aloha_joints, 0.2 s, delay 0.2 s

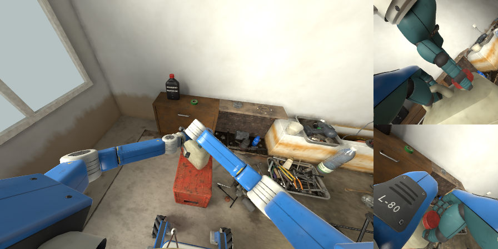R joints 41 8 -43 82 -3 -100 80, 599 -14 510, 0 0 -100, 84 -55 0, 53, tips 15 13 124, 22 81 126, 4 81 125. L joints 39 40 -63 90 -16 -25 78, 647 37 503, 47 -27 -84, -73 42 -55, 0, tips 15 -44 123, 21 -55 125, 4 -56 125. Torso joints 304. Base. Head 9 44. Camera 134 14 1098, 71 11 -70, 15 -99 0
[0.688, 0.692, -1.105, 1.573, -0.283, -0.434, 1.354, 0.00, 0.015, -0.044, 0.123, 0.021, -0.055, 0.125, 0.004, -0.056, 0.125, 0.712, 0.132, -0.749, 1.439, -0.058, -1.739, 1.397, 0.55, 0.015, 0.013, 0.124, 0.022, 0.081, 0.126, 0.004, 0.081, 0.125, 0.304, 0.000, 0.000, 0.000, 0.155, 0.772]

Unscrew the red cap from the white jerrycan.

[0.688, 0.692, -1.106, 1.574, -0.282, -0.435, 1.353, 0.00, 0.016, -0.046, 0.122, 0.021, -0.052, 0.124, 0.004, -0.055, 0.125, 0.712, 0.132, -0.748, 1.440, -0.057, -1.739, 1.397, 0.26, 0.016, 0.025, 0.124, 0.022, 0.071, 0.126, 0.004, 0.072, 0.125, 0.304, 0.000, 0.000, 0.000, 0.154, 0.772]
